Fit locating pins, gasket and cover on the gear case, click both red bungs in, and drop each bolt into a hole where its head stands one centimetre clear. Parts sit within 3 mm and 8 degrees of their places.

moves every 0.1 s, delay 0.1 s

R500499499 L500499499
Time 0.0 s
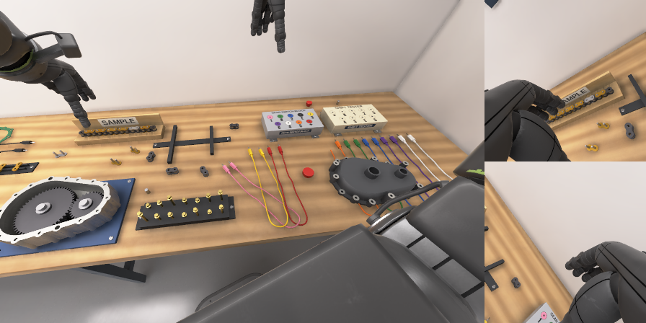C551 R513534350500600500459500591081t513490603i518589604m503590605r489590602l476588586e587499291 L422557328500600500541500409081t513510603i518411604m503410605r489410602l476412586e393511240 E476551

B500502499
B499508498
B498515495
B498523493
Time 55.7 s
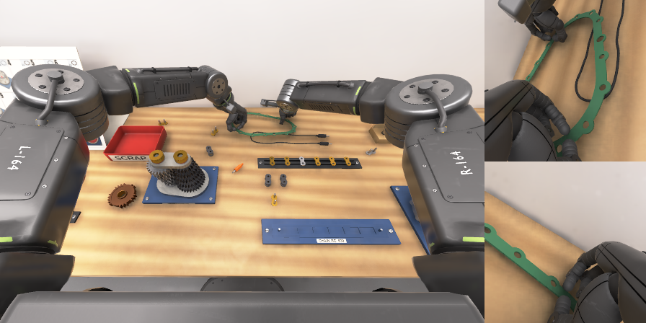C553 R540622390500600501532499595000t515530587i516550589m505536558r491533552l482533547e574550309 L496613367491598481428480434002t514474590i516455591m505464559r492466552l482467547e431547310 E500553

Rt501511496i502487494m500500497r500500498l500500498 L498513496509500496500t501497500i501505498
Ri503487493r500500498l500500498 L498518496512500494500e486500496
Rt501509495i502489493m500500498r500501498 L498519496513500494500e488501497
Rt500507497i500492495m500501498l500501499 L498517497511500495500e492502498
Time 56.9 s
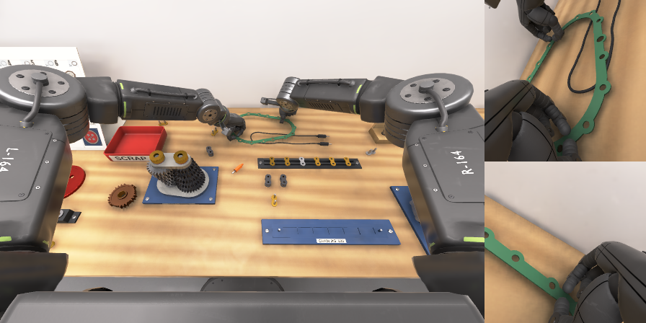C553 R540620390500600500532500595001t515529590i516548590m505537558r492534552l482534547e574549308 L496620366500600500427500432002t514474591i516456592m505463559r492466552l482467547e424546308 E500553

R500491498t500504498i500497499 L500492498
R500493498 L500494499
L499496499
hold
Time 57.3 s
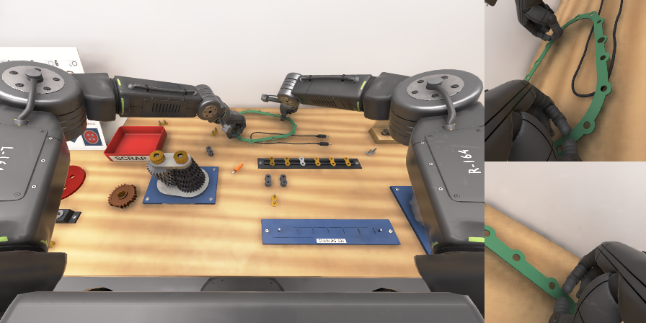C553 R540618389500600500531500595001t515529590i515548590m505537558r492534552l482533547e575548308 L496618366499600500427500432002t514474591i516456592m505463559r492466552l482467547e424545308 E500553

hold
L500499499i501505496
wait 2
R500497498 L500497498
R500494498 L500494497
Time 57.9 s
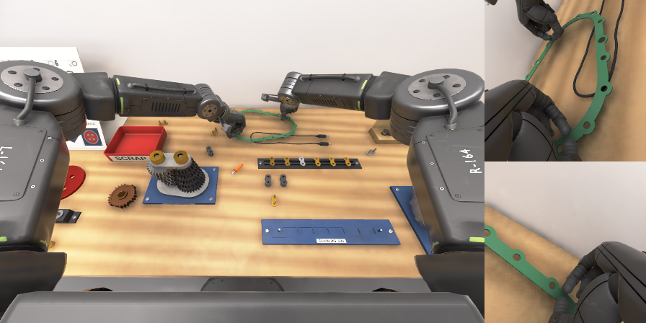C553 R540617389500600499531500595001t515529590i515548590m505537558r492534552l482533547e575548308 L495618366499600500427500432002t514474591i516456592m505463559r492466552l482467547e424545307 E500553

R500490497 L501490496
R500485495 L501486494500499500500
R502480491 L503481491
R503477487 L504477486
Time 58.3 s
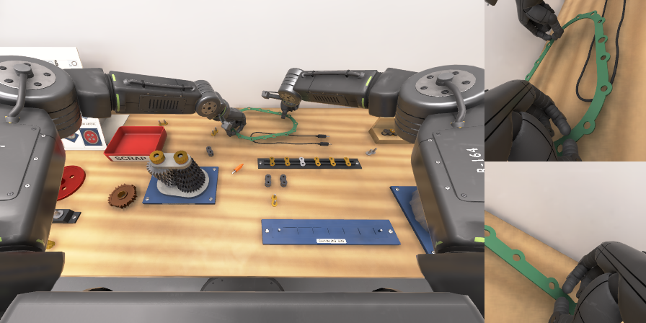C553 R541613388500600500531500595001t515529590i515548590m505537558r492534552l482533547e577545307 L496613365499600500427500431002t514474591i516456592m505463559r492466552l482467547e423542307 E500553

R505475481500499500500 L506474480e497478494
R506474475e519480489 L508474474500499500500
R508474469e523478485 L509474468
R510476465499499500500 L511476463
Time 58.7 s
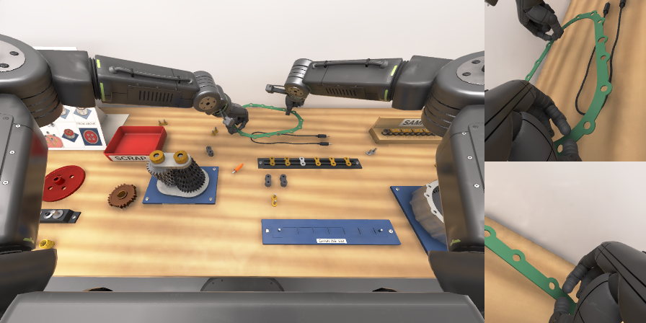C553 R543604381500600500530500595001t515529590i515548591m505537558r492534552l482533547e584538303 L498604357499600500428500431002t514474591i516456592m505463559r492466552l482467547e422533304 E500553

R511478461 L512478460499499500500
R511481459499499500500 L513481458
R511484458 L513484456499499500500
R511486458499499500500t500503499e526489478 L513486456500499500500t500498499i501506496
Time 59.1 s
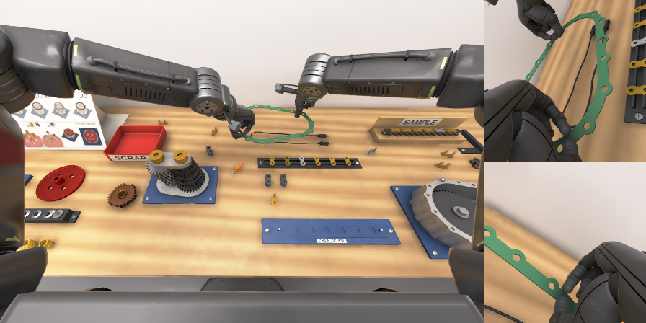C553 R547597367500600500529500596000t515530590i515548591m505537558r492534552l482533547e595532295 L502597343499600500429500430002t514474591i516456592m505463559r492466552l482467547e420526301 E500553

R510488462499499500500e523491479 L512489459
R509491467499498500500e518493482 L510491465500499500500
R506495475 L508494474
R504496483 L505496482
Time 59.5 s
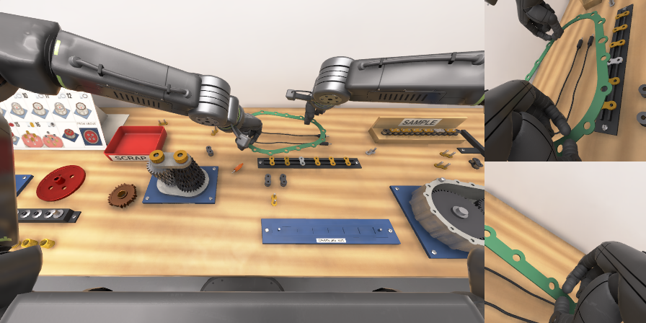C553 R550594356500600500527500596000t515530590i515548591m505537558r492534552l482533547e602530288 L506594331499600500430500429002t514474591i516456592m505463559r492466552l482467547e421522300 E500553

L503498490
R500499496 L501499495
hold
hold
hold
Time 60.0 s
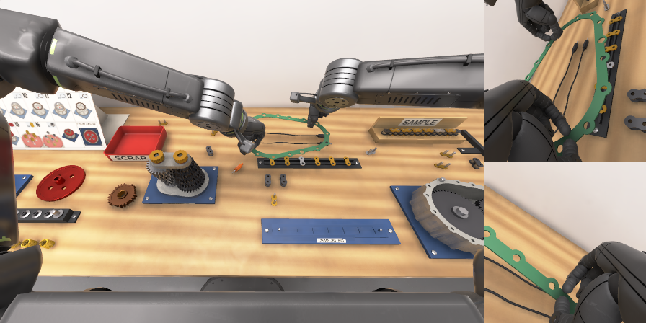C553 R551593353500600499527501596000t515530590i515548591m505537558r492534552l482533547e604530287 L507594328499600500430499429002t514474591i516456592m505463559r492466552l482467547e421521300 E500553

hold
B498496500
B495489500
L501499498500499500500 B492481499
B489474499
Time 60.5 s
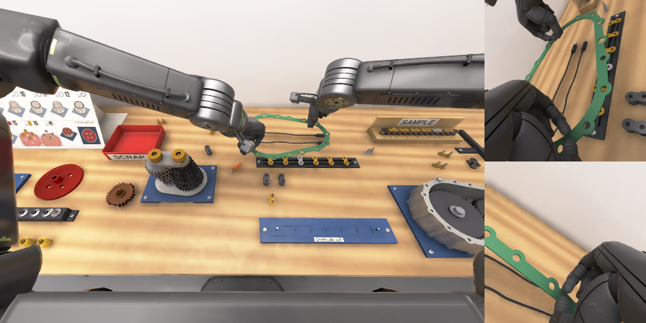C553 R551593353501600499527501596000t515530590i515548591m505537558r492534552l482533547e605530286 L507594328500600500430500429002t514474591i516456592m505463559r492466552l482467547e423521299 E500553

B485467499
R502499498 B482460499
B480454498
B478450498
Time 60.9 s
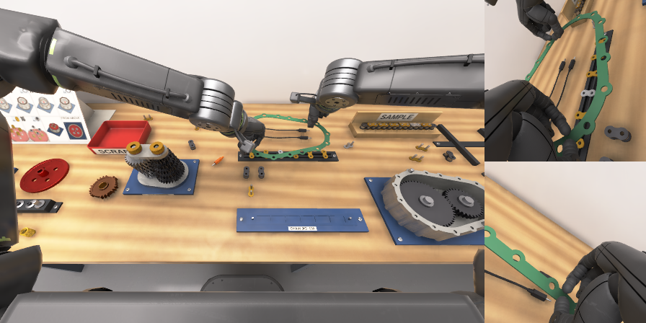C553 R551593353500600499527501596000t515530590i515548591m505537558r492534552l482533547e605530286 L507594328500600500430500428002t514474591i516456592m505463559r492466552l482467547e422521299 E500553

B475446498
B474442498
B473439498
B472437498
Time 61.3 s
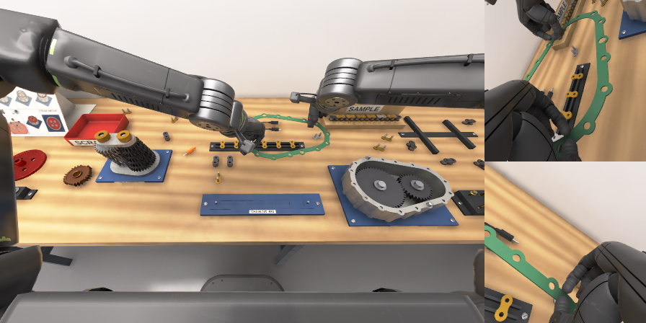C553 R551593353500600499527501596000t515530590i515548591m505537558r492534552l482533547e604530287 L507594328500600500430499428002t514474591i516456592m505463559r492466552l482467547e422521300 E500553

B471436498
B472436498
B473438498
B473440498
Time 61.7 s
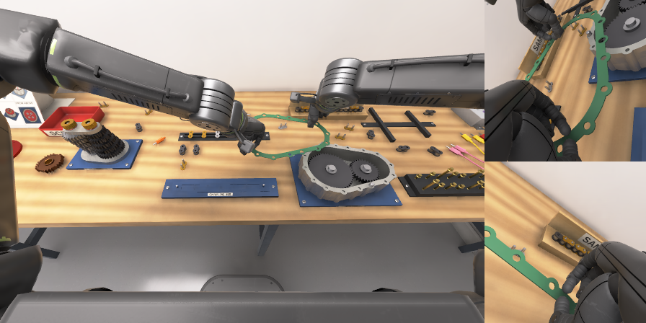C553 R551593353500600499527501596000t515530590i515548591m505537558r492534552l482533547e603530287 L507594328499600500430499428002t514474591i516456592m505463559r492466552l482467547e421521300 E500553

B474443498
B476446498
B479451498
B481457499
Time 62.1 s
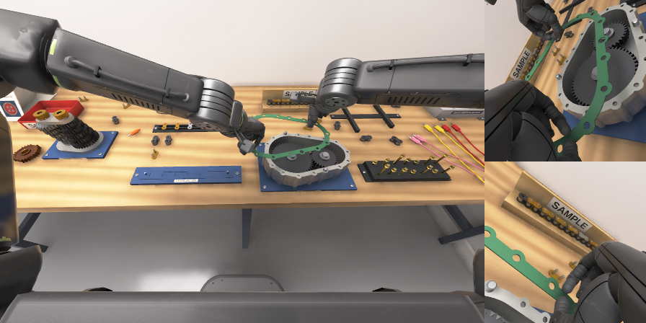C553 R550593354500600499527501596000t515530590i515548591m505537558r492534552l482533547e603530287 L507594328499600500430499428002t514474591i516456592m505463559r492466552l482467547e421521300 E500553

B483463499
B486469499
B490476499
B493484500
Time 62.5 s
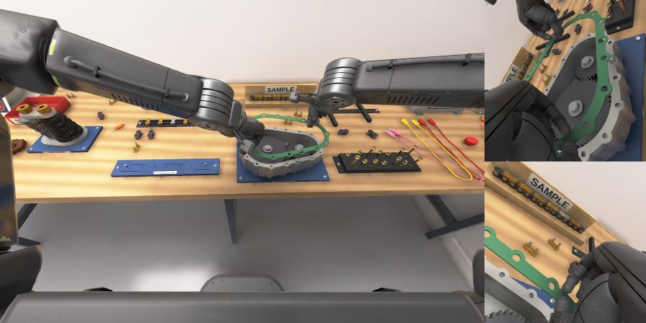C553 R550593354500600499527501596000t515530590i515548591m505537558r492534552l482533547e603530287 L506594328499600500430499428002t514474591i516456592m505463559r492466552l482467547e420521300 E500553

B496492500
hold
hold
hold
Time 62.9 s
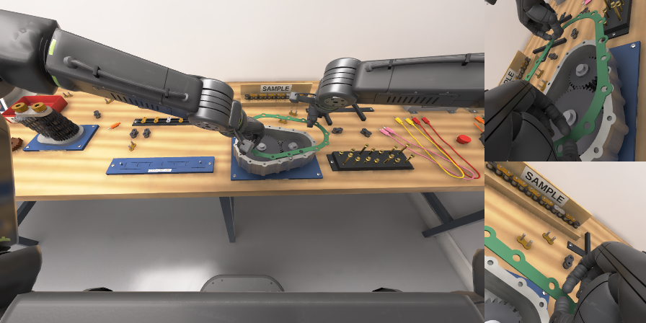C553 R550593354500600499527501596000t515530590i515548591m505537558r492534552l482533547e604530287 L507594328500600500430499428002t514474591i516456592m505463559r492466552l482467547e421521300 E500553

hold
hold
R498502501 L498503500
R494506503500499500500 L495507502500499500500
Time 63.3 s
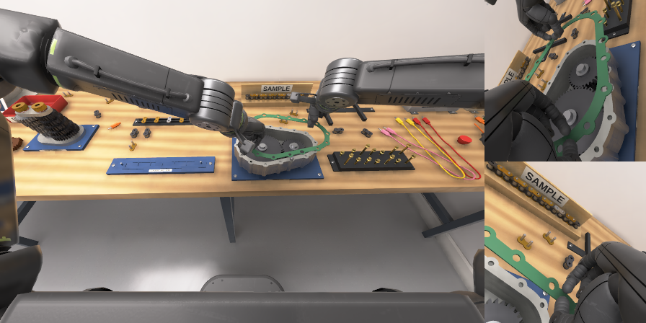C553 R550594354500600499527501596000t515530590i515548591m505537558r492534552l482533547e603530287 L507594328499600500430499428002t514474591i516456592m505463559r492466552l482467547e421521300 E500553

R492512506 L493512504
R491515507501498500500 L492515505501498500500
R492516506 L493516504
R494514504 L495515502
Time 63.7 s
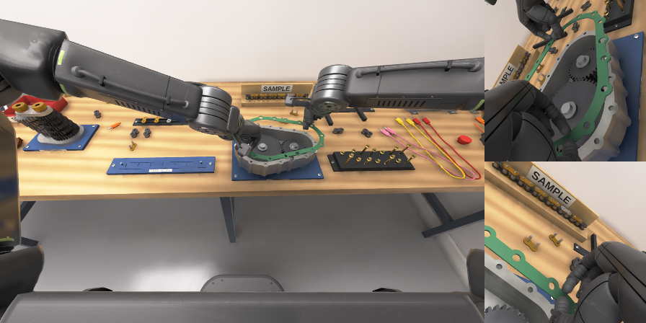C553 R548599356500600500525500597000t515530590i515548591m505537558r492534552l482533547e601532290 L505599330499600500432500427002t514474591i516456592m505463559r492466552l482467547e420525301 E500553

L497509501
R498503500
hold
hold
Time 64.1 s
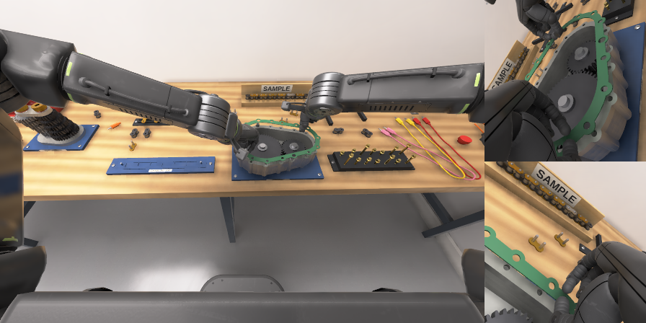C553 R547601357500600500525500597000t515530590i515548591m505537558r492534552l482533547e600533291 L504601331499600500432500427002t514474591i516456592m505463559r492466552l482467547e420527302 E500553

hold
L500500499
R499500499t501504498i501496499m500500499r500500499l500500499 L499500499
L499500499
R499501499t501506498i501495498 L498501500
R499502499500501500500 L498502500500501500500
R499503498 L498503500
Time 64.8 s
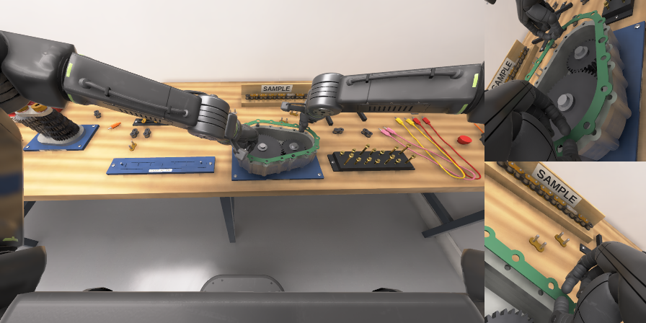C553 R547602357500600500526500597000t515530591i516548591m505537558r492534551l482533546e600533292 L503602331499600500432500427002t514474591i516456592m505463559r492466552l482467547e420527302 E500553

R499504498 L499504500
R499505499t500507496i501493497m500500499r500501499l501501499 L499505499
R500506499 L500506499
R500506499t501508496i502492496m500500498r500501498 L500507499
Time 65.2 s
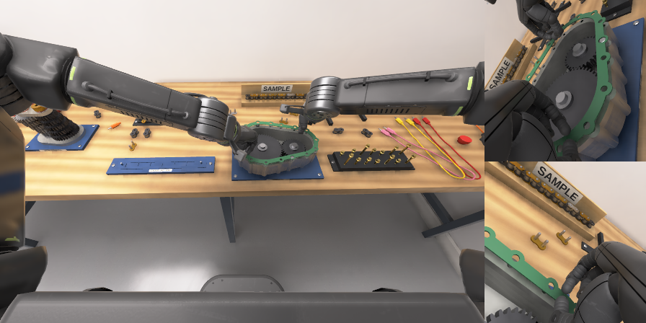C553 R547604357500600500526500597000t515530591i515548591m505537557r492535551l482534546e600534292 L503604331499600500431500428002t514474591i516456592m505463559r492466552l482467547e419529302 E500553

R500505499t501509495i502491495l500500499 L500506499
R499504499 L500504499
Rt500510494m500501499r500500499l500500499 L499502499
R499501498t501511494i501489494m500501498r500500499
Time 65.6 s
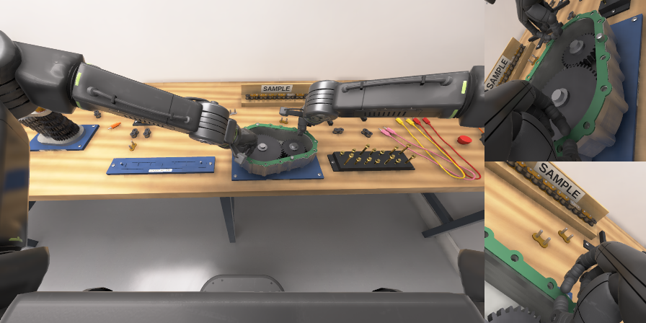C553 R547605357500600500526500596000t516531591i517548592m505537555r492535549l482534545e600535293 L503606331499600500431500428002t514474591i516456592m505463559r492466552l482467547e420530303 E500553

hold
Rt501512493i502489493r500501498l500501499
hold
Ri502489494m500500499 L499499499
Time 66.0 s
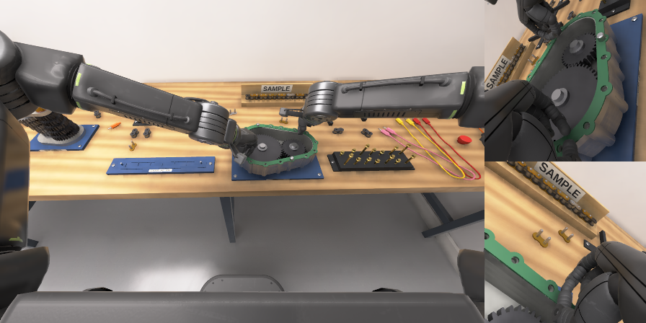C553 R547606357500600500526500597000t516537588i516546591m505538554r492536547l482535543e600535292 L503606331499600500431500428002t514474591i516456592m505463559r492466552l482467547e419530303 E500553

Rl500500499
hold
Rt501507496
Ri502489493
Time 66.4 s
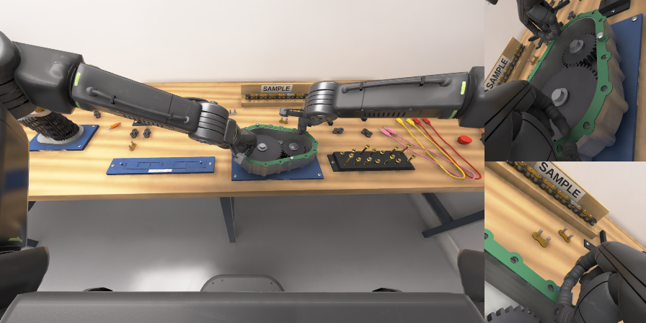C553 R547606357500600500526500596000t516537588i517545591m505538553r492536547l482535543e600535292 L503606331499600500431499428002t514474591i516456592m505463559r492466552l482467547e419530302 E500553

hold
Rt500505497i501491495m500501499r499501499l500500499
Rt499500500i501496498m500501498r499501498l500501499
Rt500499501i500497499m500500501r499500500l501500500
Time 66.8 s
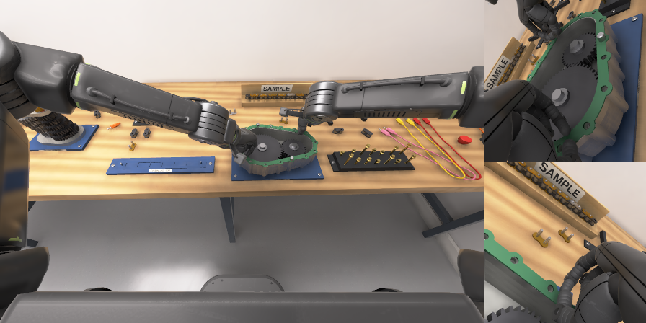C553 R547605357500600500526500596000t515537588i518546592m505538552r491537546l481535542e600535292 L503606331499600500431499428002t514474591i516456592m505463559r492466552l482467547e419530302 E500553

Rt499498501m500499503r500499502l501499502
Rm500499504r500498503l501498503
Rt500502499i500494497m500499503r500499503l500499503
Rt501507496i502490494
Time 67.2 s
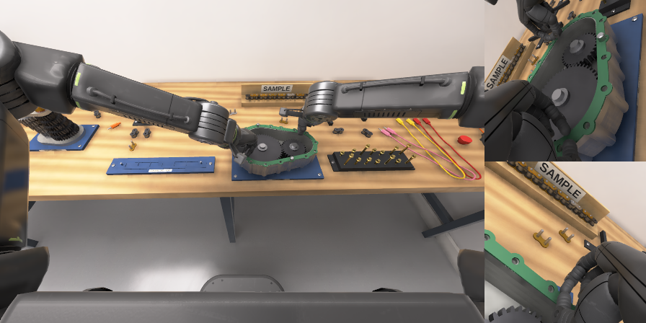C553 R547605357500600500526500597000t515535589i516546592m505537555r491535549l482534544e600535292 L503606331499600500431500428002t514474591i516456592m505463559r492466552l482467547e419530302 E500553

Rt502510494i503488492m500500499r500501500l500501500
Rt501506497i502491494m500500498r500501498l500501498
R499499498t500501500i501495498m500500498
Rt500499501i501497499m500501498r500500498
Rm500500501r500499500l501500501
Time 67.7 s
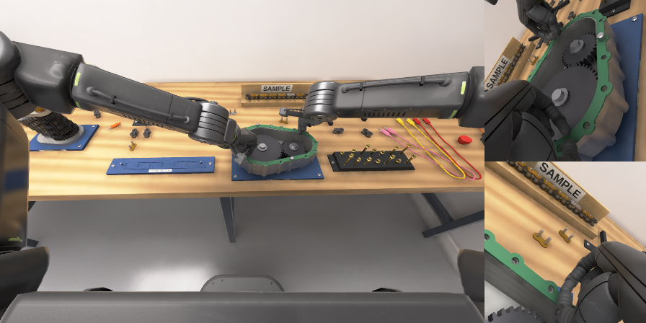C553 R547605357500600500526500597000t515536589i516545592m506537554r491536548l481535543e600535292 L503606331499600500431500428002t514474591i516456592m505463559r492466552l482467547e419530302 E500553

Rm500500502r500499502l501499502
Rm500500503
Rm500500502r500500502
Rr500500501l500500501
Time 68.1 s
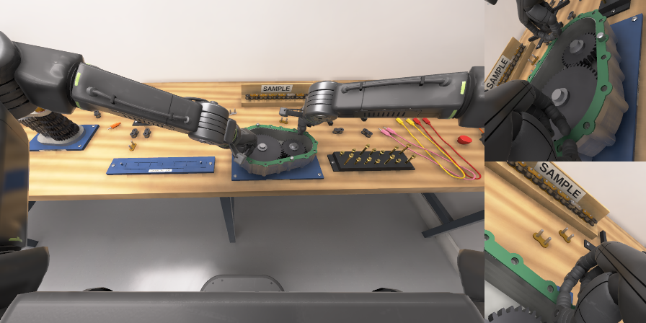C553 R547605357500600500526500597000t515536590i516546593m505537556r491535550l482534545e600535292 L503606331499600500431500428002t514474591i516456592m505463559r492466552l482467547e419530302 E500553

hold
Rm500500501 L500500499t500499500i501504497
Rt500496500i500501498m500500502r500500501l500500501 Li500501499
R499499499t499490501i499507499m500499504r500500502 Lt500501500i500499500
Rt499487501i498511499m500500505r500499505l501498503 Lt500502500i500498500
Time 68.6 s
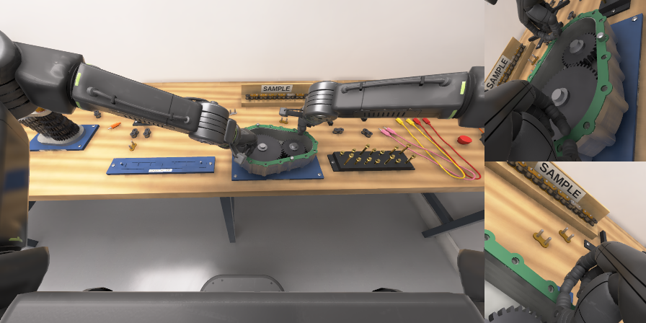C553 R547605357500600500526500597000t515532590i516548591m505537559r491535551l481534546e600535293 L503606331499600500431500427002t514474590i516455592m505463559r492466552l482467547e420530303 E500553

Rm500500504r500498503 Lt500503500i500497500
Rt500494500r500499503l501499502 Lt500503500
Rl500500501 Lt500506500i499492500m500500501r500500501l500500501
Li498489500m500500502r500500502
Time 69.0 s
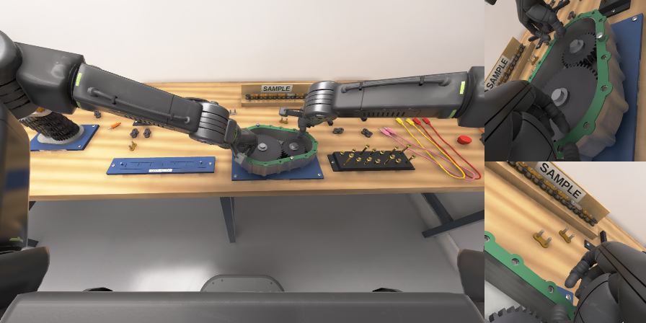C553 R547605357500600500526500597013t514522590i514557591m505537562r492534555l482532549e600535293 L503606331499600500431500427009t514479590i516451592m505463559r492466552l482467547e420530303 E500553

Lt500502500m500500503l500500501
Lt500498500r500500502l500500501
L499499499l500500501
R500497498 L499497499m500500501l500500501
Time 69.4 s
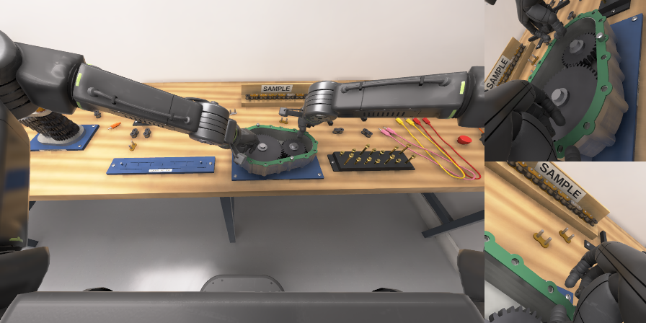C553 R547605357500600500526500597013t514521590i514557591m505537562r492534555l482532549e600535293 L503606331499600500431500427014t514480590i514442592m505463562r492466555l482467549e420530303 E500553

R500493498l500500501 L499493499
R500487498 L500486498
R499482498 L500481498l501500501
R499482499 L500480499
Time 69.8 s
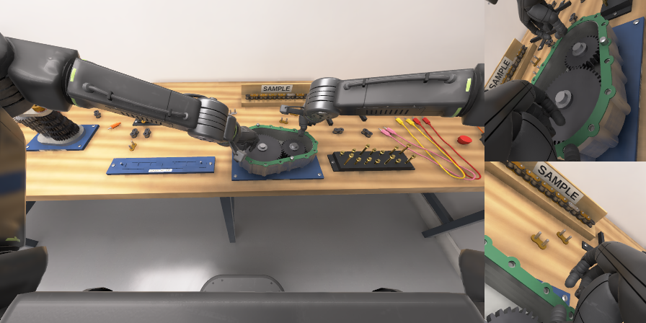C553 R547602357500600500526500597013t514521590i514557591m505537562r492534556l482532550e600534292 L503602331499600500431500427013t514479590i514442592m505464562r492466555l482467550e419528302 E500553

R499484499 L500483499
hold
hold
hold
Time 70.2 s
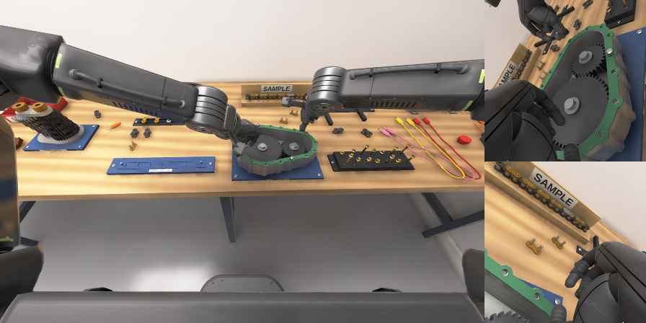C553 R547598357500600500526500597013t514521590i514557591m505537562r492534556l482532550e601533291 L503598331499600500431500427013t514479590i514442592m505464562r492466555l483467550e419525300 E500553

L499499499
B501498498
B504493494
B509487488
B514480481
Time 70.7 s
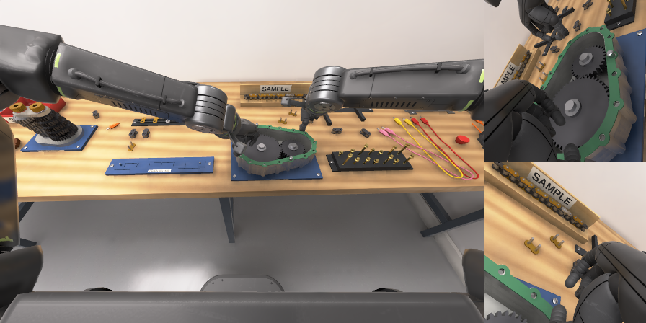C552 R547598357500600500526500597013t514521590i514557591m505537562r492534556l482532550e603533292 L504597331500600500431500427013t514479590i514442592m505464562r492466555l483467550e421525302 E500553

B518473475
R503500500 B521466470
B525461465
B528456460
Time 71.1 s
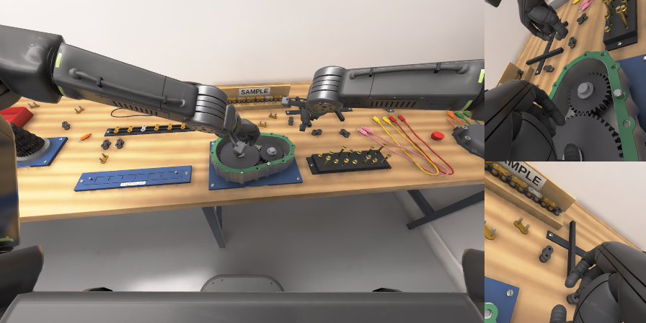C553 R547598357500600500526500597013t514521590i514557591m505537562r492534556l482532550e605533291 L504598331499600500431500427013t514479590i514442592m505464562r492466555l483467550e423525303 E500553

B530452456
B532448453
B534445450
B535442448
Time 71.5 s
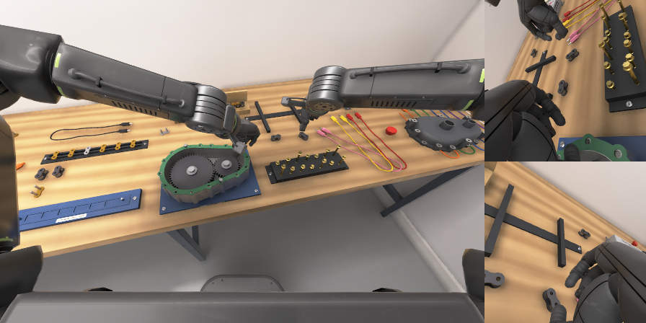C553 R547598357500600500526500597013t514521590i514557591m505537562r492534556l482532550e606533291 L503598331499600500431500427013t514479590i514442592m505464562r492466555l483467550e424525304 E500553

B536440447
B537440447
B536441446
B535441447
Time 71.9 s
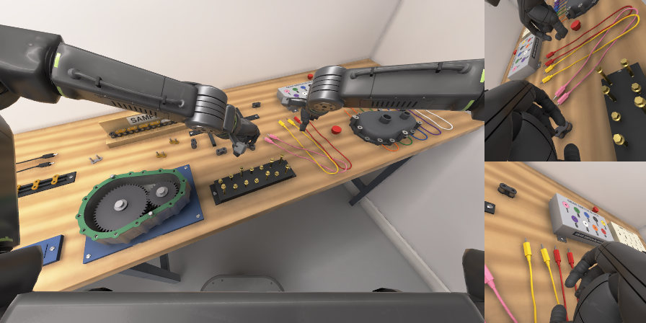C553 R547598357500600500526500597013t514521590i514557591m505537562r492534556l482532550e605532290 L503598331499600500431500428013t514479590i514442592m505464562r492466555l483467550e423525304 E500553

B535443449
B534446452
B531450454
B529453458
